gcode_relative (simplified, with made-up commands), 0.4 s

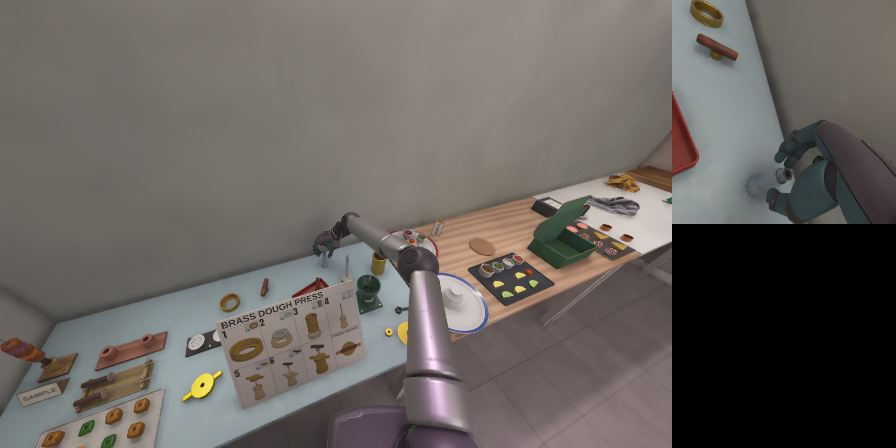R 720 247 77, 0 0 -100, 28 96 0, 31, tips 15 24 124, 24 70 125, 7 70 125, -10 40 66, -21 39 60. Base. Camera 29 159 825, 77 4 -64, 5 -100 0

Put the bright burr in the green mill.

G91 G1 X-0.1 Y-0.5 Z-0.3 A0.0 B0.0 C0.0 S22.1
M100 (thumb) 0.1 3.3 0.2
M100 (index) 0.0 -4.9 0.0
M100 (middle) -0.1 -5.7 0.5
